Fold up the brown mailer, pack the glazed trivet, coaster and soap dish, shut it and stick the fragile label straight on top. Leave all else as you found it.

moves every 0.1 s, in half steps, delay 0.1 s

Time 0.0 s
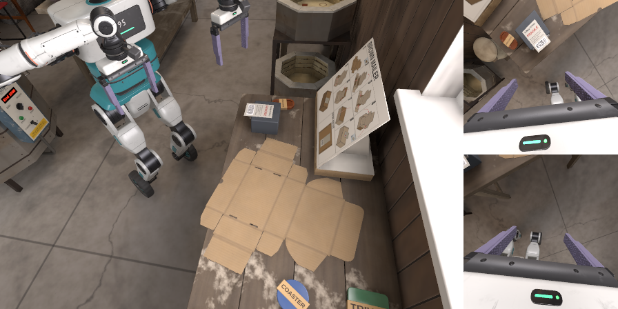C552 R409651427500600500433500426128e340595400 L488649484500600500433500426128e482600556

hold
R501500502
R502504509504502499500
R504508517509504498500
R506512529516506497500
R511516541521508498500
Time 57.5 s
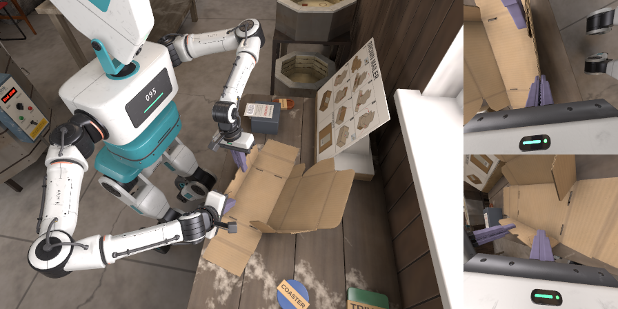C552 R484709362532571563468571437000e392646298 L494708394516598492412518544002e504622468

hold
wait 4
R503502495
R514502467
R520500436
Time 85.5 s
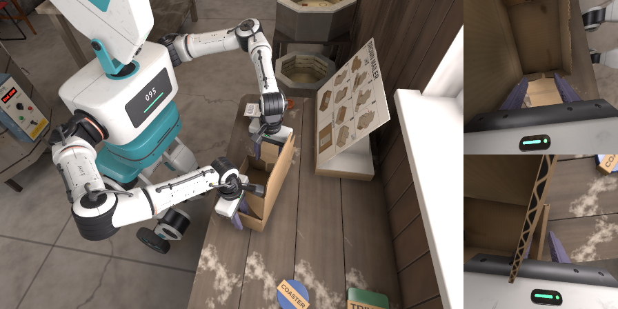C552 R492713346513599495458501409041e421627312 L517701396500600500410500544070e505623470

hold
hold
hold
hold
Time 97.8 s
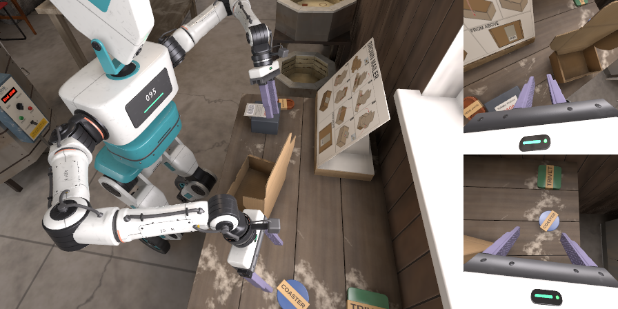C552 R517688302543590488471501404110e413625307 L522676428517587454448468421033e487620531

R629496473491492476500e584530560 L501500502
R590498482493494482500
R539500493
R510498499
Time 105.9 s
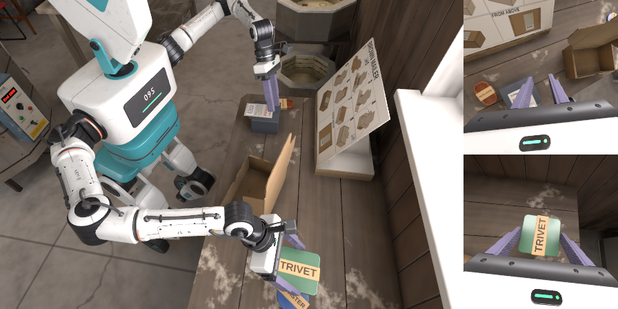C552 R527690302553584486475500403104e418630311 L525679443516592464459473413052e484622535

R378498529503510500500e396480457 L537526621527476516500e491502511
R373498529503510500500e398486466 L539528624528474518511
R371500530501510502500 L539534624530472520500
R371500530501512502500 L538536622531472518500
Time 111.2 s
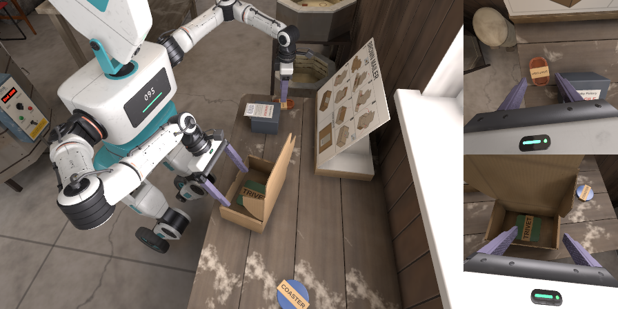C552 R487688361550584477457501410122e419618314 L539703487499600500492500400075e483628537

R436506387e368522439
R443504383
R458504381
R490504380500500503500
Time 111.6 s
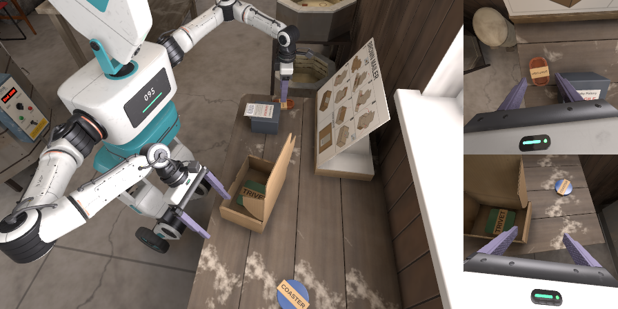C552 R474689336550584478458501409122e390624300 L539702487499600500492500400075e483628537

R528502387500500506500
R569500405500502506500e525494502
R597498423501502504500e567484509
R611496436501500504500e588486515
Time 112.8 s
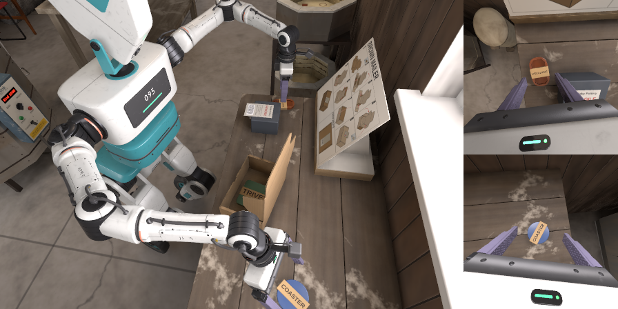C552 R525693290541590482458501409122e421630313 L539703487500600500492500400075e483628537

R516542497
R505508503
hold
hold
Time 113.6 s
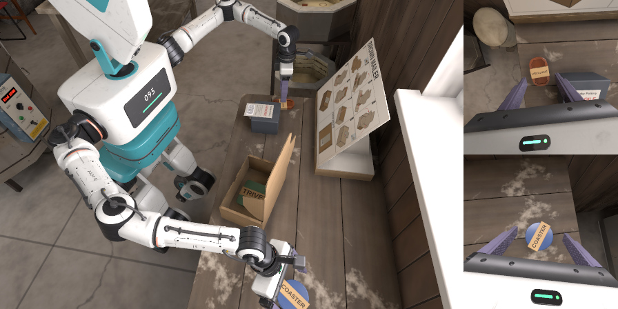C552 R527709290541589481457500410122e426639316 L539703487499600500492500400075e483628537

R500534503
R500530500
R499522498
hold
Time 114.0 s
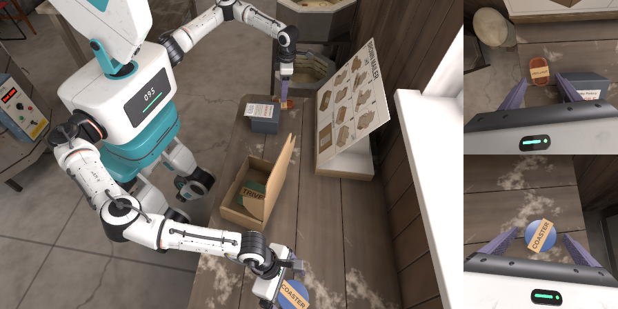C552 R527716290541589481457500409122e427642317 L539703487499600500492500400075e483628537

hold
R500498500500500500460
R500500500500500500460
R500500500500500500460
hold
R500500500500500500460
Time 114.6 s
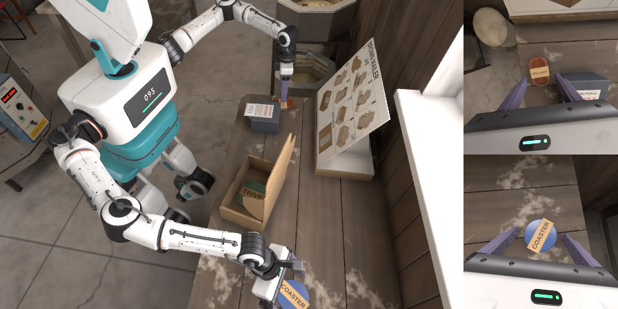C552 R527716290541589481458500409116e427643317 L539703487499600500492500400075e483628537

R500500500500500500460
R500500500500500500490
R500500500500500500490
R500500500500500500490
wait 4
R500462500
R500426500
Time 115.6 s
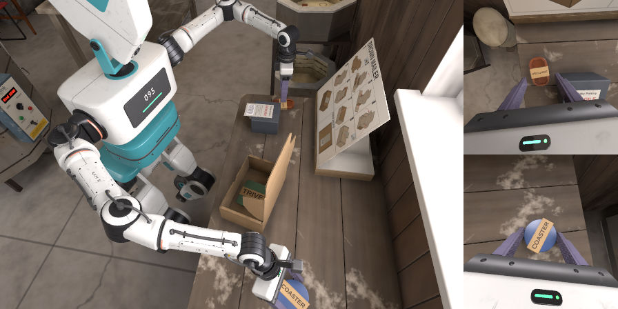C552 R527716290541589481458500409087e427643317 L539703487499600500492500400075e483628537

R500406500
R495412504
R475420513
R448434525e446448464
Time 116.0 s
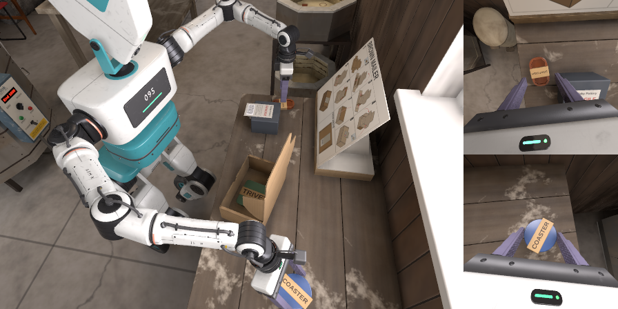C552 R527699291541589481458500409087e425635316 L539703487499600500492500400075e483628537

R420462536
R399488548501500502500
R389500554
R383502557
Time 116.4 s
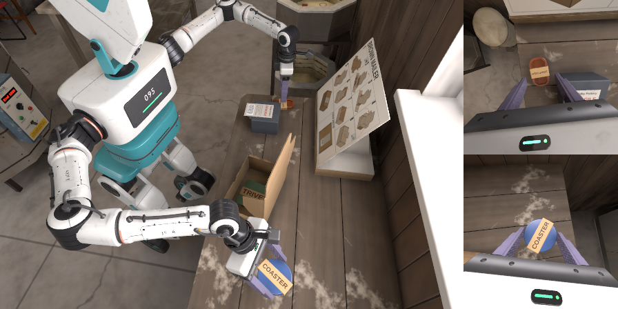C552 R511690298542589480457500410087e408626306 L539703487499600500492500400075e483628537

R380502559e404492473
R381502561
R393502575501502502500
R411502590
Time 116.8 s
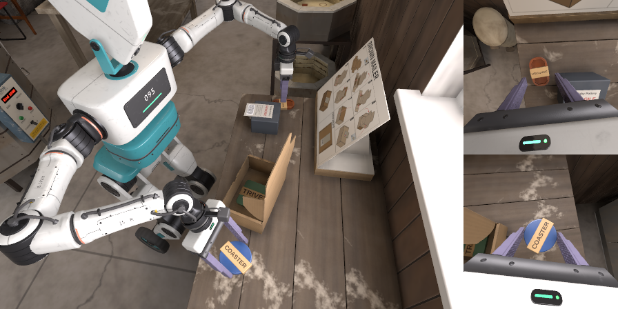C552 R486690311542589480457500410087e387625300 L539702487499600500492500400075e483628537

R450502605
R490502616e561472514
R524502618e598462527
R543500616e614468540
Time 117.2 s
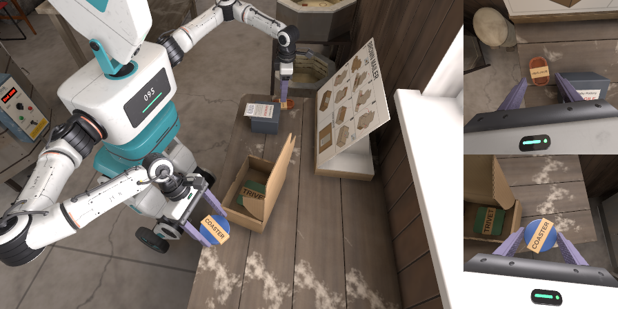C552 R474690329541589480456500410087e388623300 L539702487499600500492500400075e483628537

R553500612e616474551
R556500610
R566500596
R579502578
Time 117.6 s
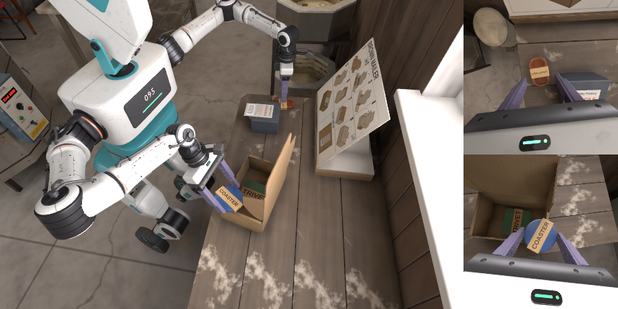C552 R485690357540589480456500410087e413617311 L539703487500600500492500400075e483628537

R582512551
R574530529e552518543
R549552511e533526524
R521568500e519536507
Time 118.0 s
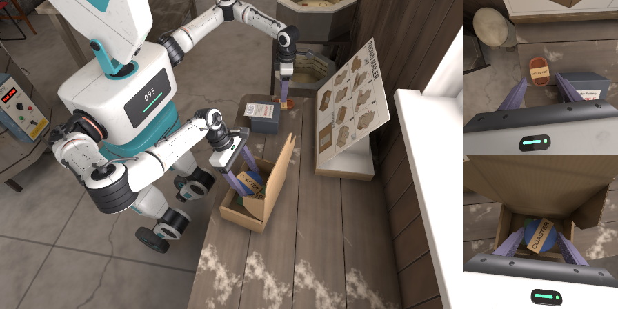C552 R502693370540590480456500410087e430619324 L539703487500600500492500400075e483628537

R505570496e510536499
R500562497e507530499
R499546498
R499530498
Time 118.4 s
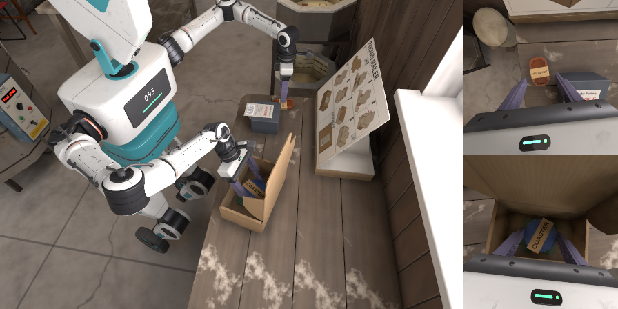C552 R505706370541589480456500410087e434627325 L539703487499600500492500400075e483628537

R499514498
hold
R500500500
hold
R500500500500500500518
hold
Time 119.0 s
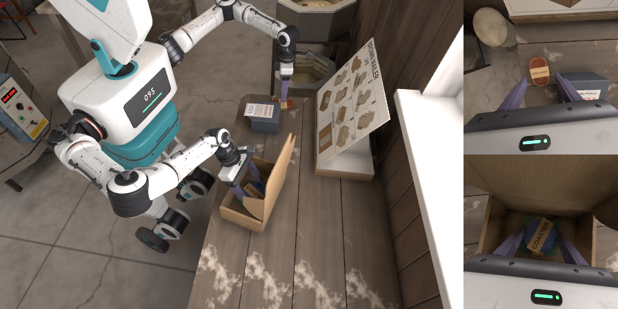C552 R504712370541589481456500410087e434629325 L539703487499600500492500400075e483628537

hold
hold
R500498500 L500500500500500500513
R500466500 L506504500500494500500
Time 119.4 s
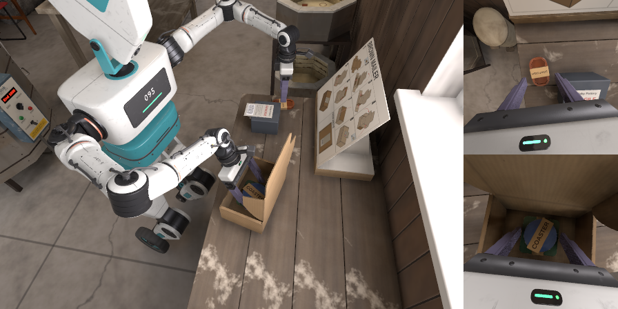C552 R504712370541589481456500410105e434629325 L539703487499600500492500400075e483628537

R499424498 L510508499500486500500
R493402498e479446494 L507506499500488500500
R485402497500500500497e475446492
R454428486e458460472
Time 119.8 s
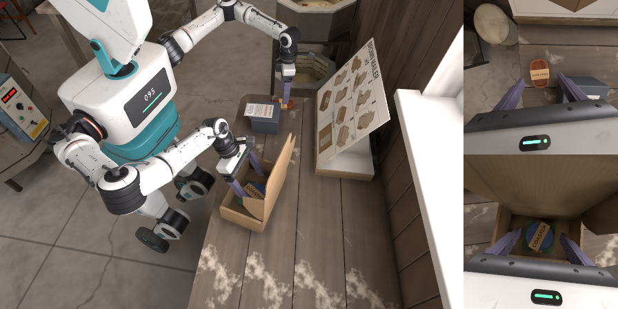C552 R504698370541589481457500410105e431622324 L540704487499600500499500400088e484628536

R420460470501498502484e436476449
R421478446507496499500e412496430
R441482427514494498486e390510423 L500500500
R455482415517494499500e381524427
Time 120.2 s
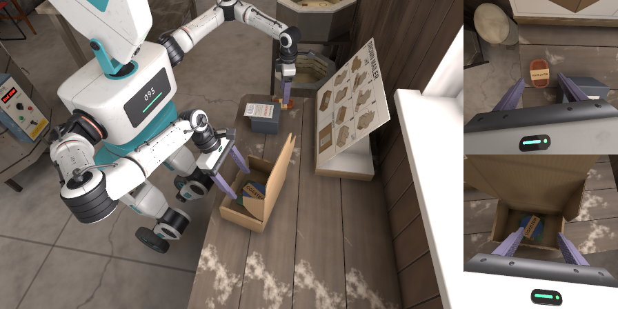C552 R491687363542589483458503409089e418616314 L540704487499600500500500400088e484628536

R461480413517494499487e383534442 L500502500
R463480413517492499500e385532456 L500522500e500518503
R463480413514492498487 L500546500e501530504
R463478413514494498500 L501548502e503518500
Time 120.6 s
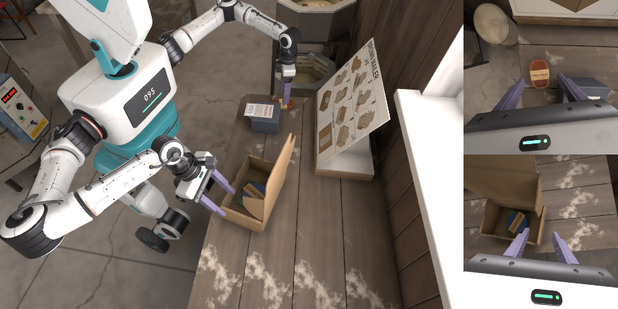C552 R482683347544590496462514408062e391623301 L540704487500600500499500400088e484630536

R463480413516494497486 L500538500
R463480413516492497500 L500532500
R465480415514492498500 L500532500
R476486444510496499500 L500522500
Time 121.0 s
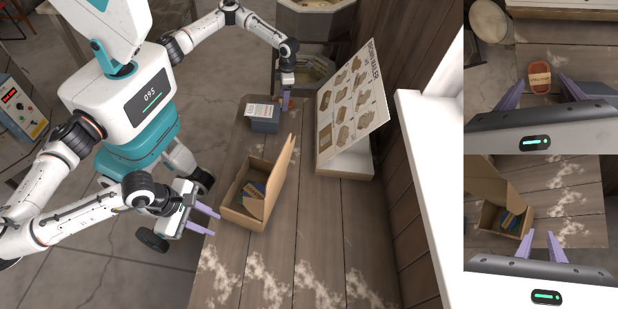C552 R473678325546588511469528409035e371630298 L540715487499600500500500400088e485633536

R492494478
hold
hold
hold
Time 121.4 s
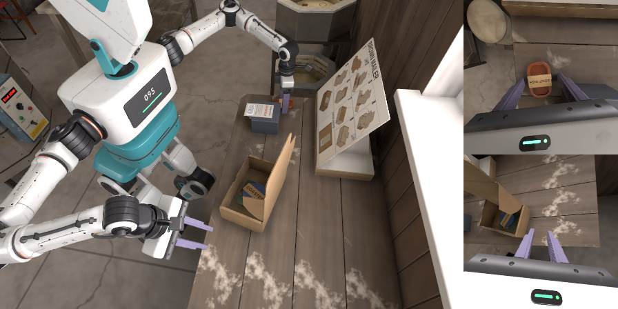C552 R470676318546587516471533410035e366632298 L540718487499600500499500400088e485633536

L500500500500500500460
L500500500500500500460
L500500500500500500460
L500500500500500500460
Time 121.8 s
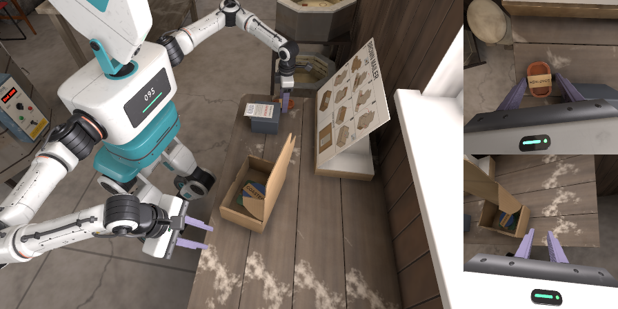C552 R470676318546587516470532410035e366632298 L540718487500600500500500400067e485633536

L502500499500500500490
L500500500500500500490
L500500500500500500490
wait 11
L500462500
L500426500
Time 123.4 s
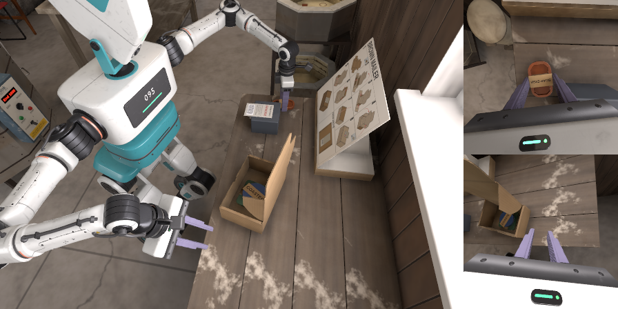C552 R470676318546587516471532410035e366632298 L540717488499600500500500400060e485633536

L500408500
L500412497
L498418479500504500500e505470488
L491430452500510500500
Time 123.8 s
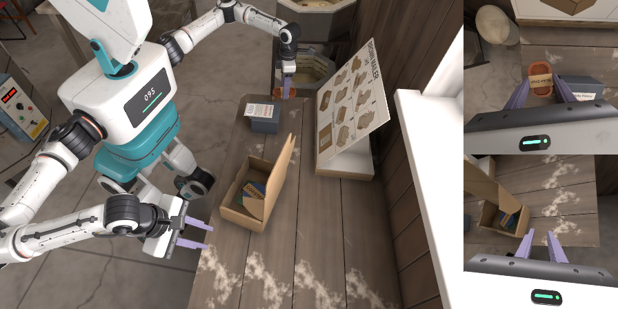C552 R470676318546587516471532410035e366632298 L540698487500600500499500400060e484630537

L484456416500518500500
R500500500 L479488385501526502500
L475502372501528502500
L476502369499528498500e542474423
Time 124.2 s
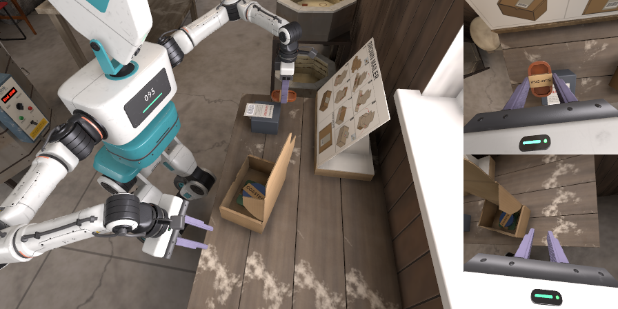C552 R470676318546587516470532410035e366632298 L536690467499600501484501401060e490624528

L475502372497528500500e538474415
L473504371497526500500e535478408
L471502373497524500500
L466500379500520500500
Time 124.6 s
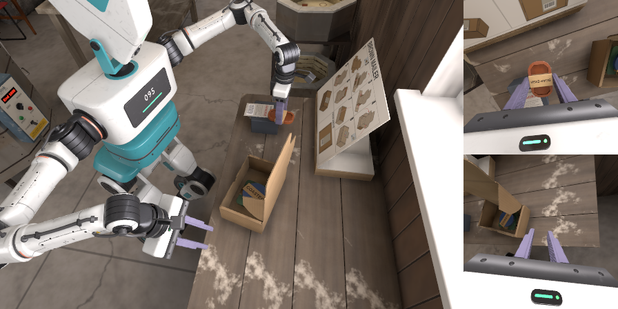C552 R470676318546587516470532410035e366632298 L531691438500600501464500407060e499618509

L464500389
L461502394497504500500e509492414
L459500399e503490417
L459498401e497492413
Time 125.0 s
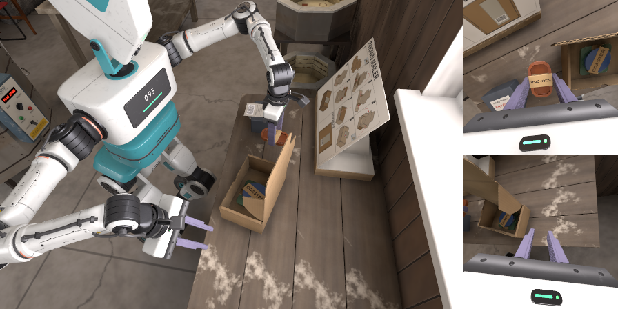C552 R470676318546587516470532410035e366632298 L522691414499600500457500410060e503617488

L456498401
L455500400
L455500400
L456500401e474504404
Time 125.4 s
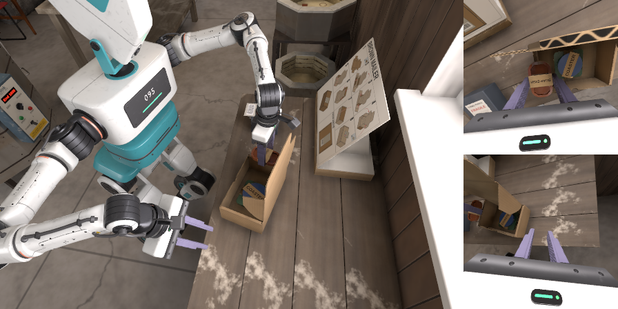C552 R470676318546587516470532410035e366632298 L513691392499600500457500410060e501616468

L456504401e467506405
L458514410e466514413
L473538439
L490562472
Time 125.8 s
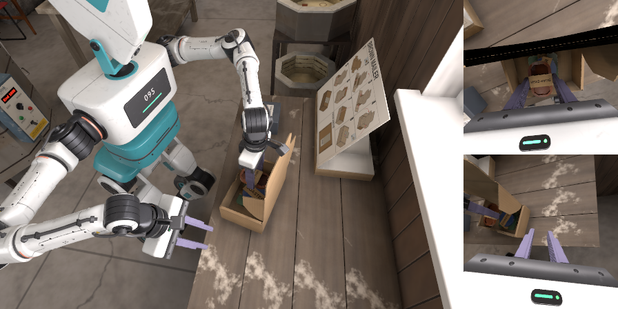C552 R470676318546587516470532410035e366632298 L503694372499600500457500410060e494619448

L499568493
L502558499
L501542502
L501528502
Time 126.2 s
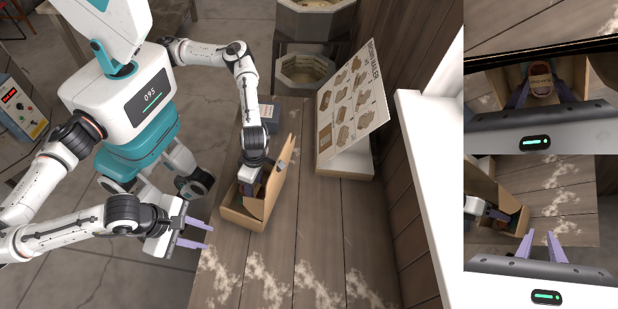C552 R470676318546587516471532410035e366632298 L503707370499600500457500409060e494626444

L501512502
L500502500
hold
hold
L500502500500500500518
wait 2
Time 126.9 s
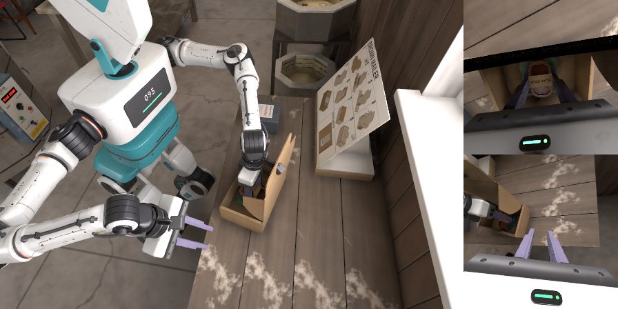C552 R470676318546587516471532410035e366632298 L503710370500600500457500409060e494628444

hold
hold
hold
L500474500
L500432500e494462502
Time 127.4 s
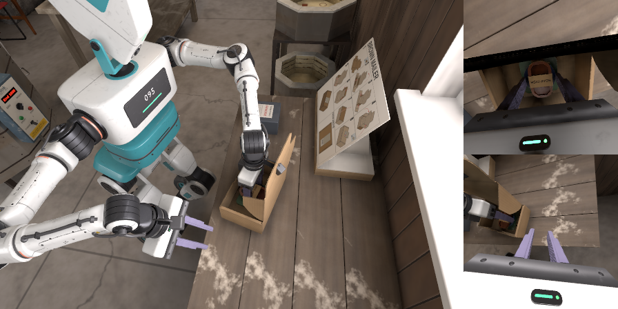C552 R470676318546587516470532410035e366632298 L503710370500600500457500409078e494628444

L502402506498498501500e494446515
L507398515493496504500e504446536
L516412531479494510491
L525428552465488517500
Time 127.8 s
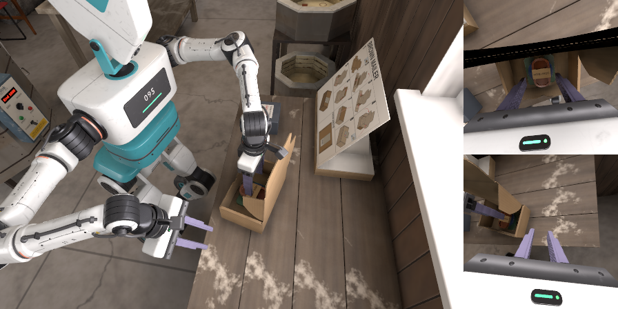C552 R470676318546587516471532410035e366632298 L503692371499600497459497409078e494618448

L531438565451482523483
L532442569447480524500
L534446568447482524492
L539446564447482524500e494552657
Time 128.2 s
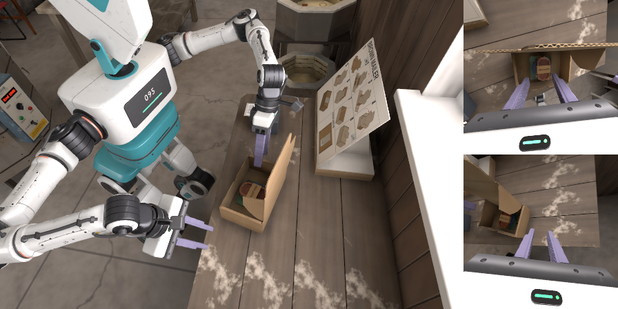C552 R470676318546587516471532410035e366632298 L510677384487592464472462412061e503619482

L539452553454480529496e484548621
L537462534466480537500
R504508515491502502487 L531474518479480546500
R514518541480508507500 L526480509490482556500
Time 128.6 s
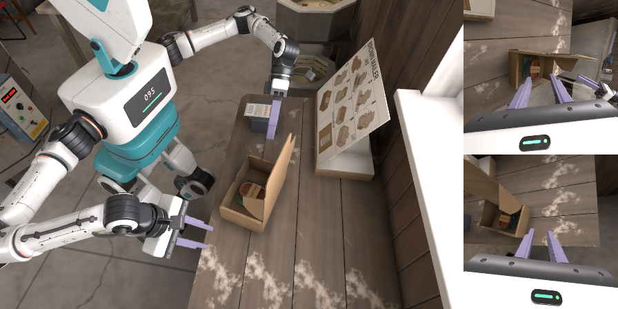C552 R470676318546587516471532410035e366632298 L517667396478570433497430428049e501629508

R523524562471512509474 L522484505495484559500
R525526567468512509500e590458508 L523484499496484561500
R523528562472512508473 L523486496496482561497e511544475
R524528556478510505500 L523486493495482559500e508560472
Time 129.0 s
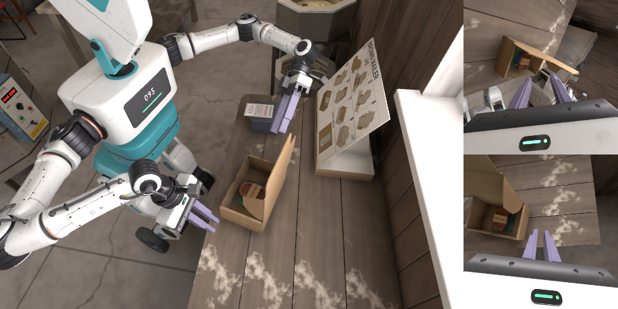C552 R474681330541591495463512408008e380626299 L523663397460552425536434435049e503636506

R525532552485506504500 L523488493495482559500e505566475
R527534548 L524486491496484561500e501564470
R528534542 L524486491496484561500e497562474
R528538539500500500500 L525488489495482559500e495564478
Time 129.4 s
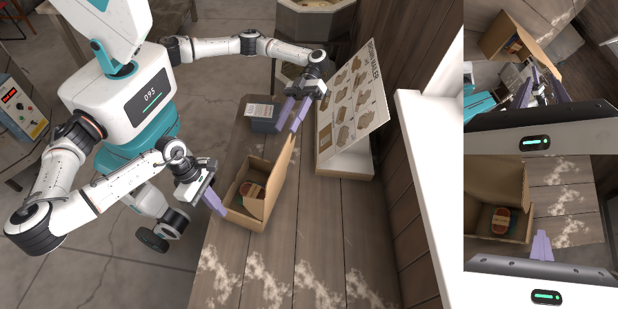C552 R479686340538591482458500409000e398621303 L528660396452532418567453443046e504649500

R521528532 L525488489495482559500e490562485
R511512517 L524486491495484559500e487558488
L518488493497488547497e485548492
R500500500502500499500 L510496497498492523500
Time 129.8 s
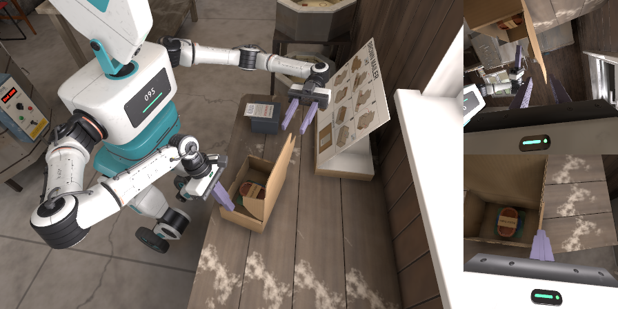C552 R485693348538591482458499409000e407622306 L533657393455505411589492455046e502662496

hold
L500498500
hold
hold
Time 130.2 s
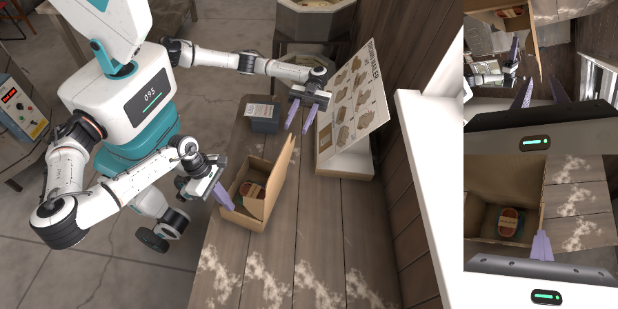C552 R484693348538591482458500409000e407622306 L535656393458499409591501458043e501666495

hold
R500514497 L488500473500500497500e497514484
R500528497 L477500448499500496500
R500536497500498500500 L471502435496500495500
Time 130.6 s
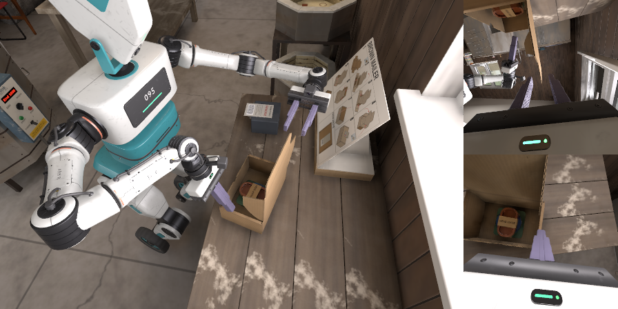C552 R485695347538591482458500409000e407623306 L533656389458500409591499458043e501667494

R500532500 L475500443496498495460
R500520500 L484500466499498496460
L497502487502500499460
hold
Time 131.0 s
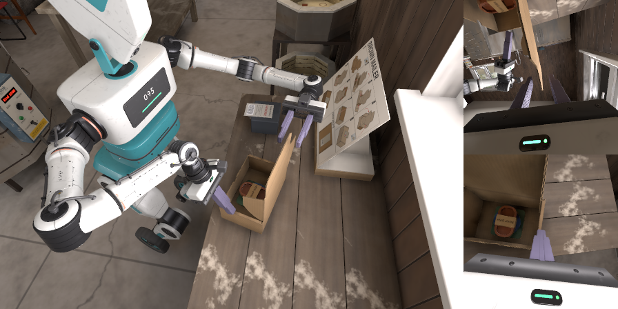C552 R485698347540590483459500409000e407625306 L528656380459500409591495459043e501669489

L502502499500500500463
hold
L503502500496500495500
L495504504483498467500
